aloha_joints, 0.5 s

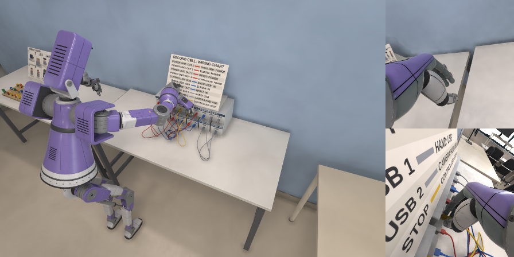R joints 87 35 -65 63 31 -101 115, 606 -372 126, 10 -1 -99, -7 -100 1, 7, tips 14 35 124, 24 55 125, 6 57 125, -10 42 56. L joints 66 67 -48 125 38 -92 88, 473 309 192, 7 -6 -100, -78 -62 -2, 25, tips 15 -27 125, 23 -67 126, 6 -67 125, -10 -40 66. Torso joints 468. Base. Camera -441 -940 1113, 64 33 -69, 44 -90 -3
[1.149, 1.170, -0.832, 2.185, 0.664, -1.603, 1.529, 0.26, 0.015, -0.027, 0.125, 0.023, -0.067, 0.126, 0.006, -0.067, 0.125, -0.010, -0.040, 0.066, 1.512, 0.616, -1.134, 1.091, 0.549, -1.760, 2.014, 0.07, 0.014, 0.035, 0.124, 0.024, 0.055, 0.125, 0.006, 0.057, 0.125, -0.010, 0.042, 0.056, 0.468, 0.000, 0.000, 0.000]

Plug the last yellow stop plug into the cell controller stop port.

[1.149, 1.169, -0.833, 2.183, 0.664, -1.603, 1.528, 0.26, 0.015, -0.026, 0.125, 0.023, -0.067, 0.126, 0.006, -0.067, 0.125, -0.010, -0.040, 0.066, 1.530, 0.579, -1.133, 1.014, 0.542, -1.727, 1.991, 0.00, 0.019, 0.067, 0.109, 0.020, 0.037, 0.117, 0.006, 0.043, 0.118, -0.010, 0.043, 0.055, 0.468, 0.000, 0.000, 0.000]
